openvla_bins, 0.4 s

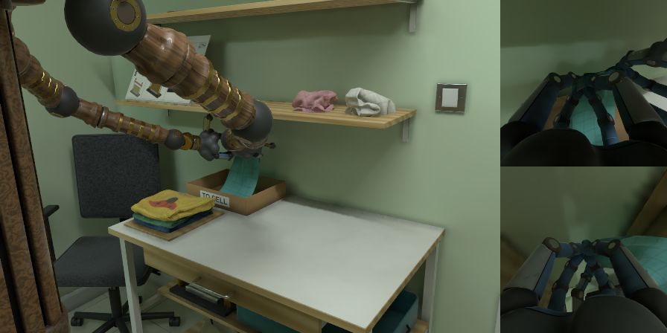R 19 -91 1736, 28 0 96, -77 60 22, 5, tips 0 -13 174, 11 2 173, 2 12 174, -9 -2 172. L -59 -76 1792, 83 10 55, 48 -62 -62, 8, tips 0 16 177, 12 1 176, -2 -12 176, -9 0 174. Base. Camera 617, -4 -96 -28

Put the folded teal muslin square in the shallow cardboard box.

130 127 131 128 128 128 0 128 128 128 128 128 128 128 128 128 128 128 128 130 127 131 128 128 128 0 128 128 128 128 128 128 128 128 128 128 128 128 128 128 128
